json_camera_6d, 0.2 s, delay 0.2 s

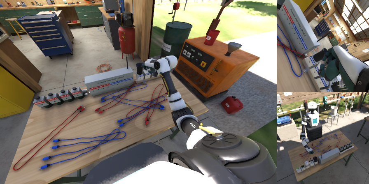R 70 -164 740, -9 31 95, -76 -63 13, 4, tips 17 33 105, 18 60 107, 6 43 73, -10 40 65, -22 39 59. Base. Head -22 48. Camera 635, 0 -66 -75
{"arm": {"position": [0.070, -0.164, 0.740], "rotation": [-0.638, 0.712, -0.293, -0.764, -0.631, 0.133], "gripper": 0.004, "thumb": [0.017, 0.033, 0.105], "index": [0.018, 0.060, 0.107], "middle": [0.006, 0.043, 0.073], "ring": [-0.010, 0.040, 0.065], "little": [-0.022, 0.039, 0.059]}, "base": [0.000, 0.000, 0.000], "head": [-0.383, 0.838]}

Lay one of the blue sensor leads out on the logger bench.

{"arm": {"position": [0.074, -0.098, 0.815], "rotation": [-0.669, 0.592, -0.450, -0.743, -0.544, 0.390], "gripper": 0.004, "thumb": [0.017, 0.033, 0.106], "index": [0.018, 0.061, 0.108], "middle": [0.006, 0.043, 0.074], "ring": [-0.010, 0.040, 0.066], "little": [-0.022, 0.039, 0.059]}, "base": [0.000, 0.000, 0.000], "head": [-0.383, 0.838]}
